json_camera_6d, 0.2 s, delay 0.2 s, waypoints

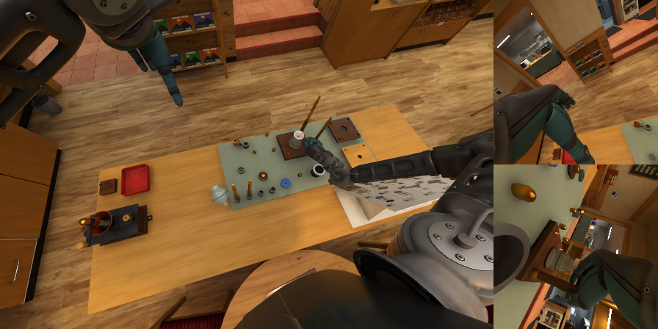R 317 -108 773, 27 -71 65, -96 -27 11, 18, tips 15 30 124, 24 63 125, 6 62 125, -10 40 66. L -158 -167 325, 0 39 92, 52 79 -33, 96, tips 15 12 123, 21 -106 124, 4 -106 125, -13 -107 122. Head -31 67. Camera 798, 0 -39 -92
{"right": {"position": [0.317, -0.108, 0.773], "rotation": [-0.097, 0.650, 0.754, -0.958, -0.268, 0.107], "gripper": 0.018, "thumb": [0.015, 0.030, 0.124], "index": [0.024, 0.063, 0.125], "middle": [0.006, 0.062, 0.125], "ring": [-0.010, 0.040, 0.066]}, "left": {"position": [-0.158, -0.167, 0.325], "rotation": [0.856, -0.476, 0.201, 0.516, 0.789, -0.333], "gripper": 0.096, "thumb": [0.015, 0.012, 0.123], "index": [0.021, -0.106, 0.124], "middle": [0.004, -0.106, 0.125], "ring": [-0.013, -0.107, 0.122]}, "head": [-0.541, 1.171]}

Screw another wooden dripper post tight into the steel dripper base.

{"right": {"position": [0.318, -0.109, 0.773], "rotation": [-0.097, 0.650, 0.754, -0.957, -0.268, 0.108], "gripper": 0.000, "thumb": [0.015, 0.035, 0.124], "index": [0.024, 0.059, 0.125], "middle": [0.006, 0.059, 0.125], "ring": [-0.010, 0.040, 0.066]}, "left": {"position": [-0.158, -0.167, 0.325], "rotation": [0.853, -0.481, 0.203, 0.522, 0.786, -0.332], "gripper": 0.096, "thumb": [0.015, 0.012, 0.123], "index": [0.021, -0.106, 0.124], "middle": [0.004, -0.106, 0.125], "ring": [-0.013, -0.107, 0.122]}, "head": [-0.541, 1.171]}
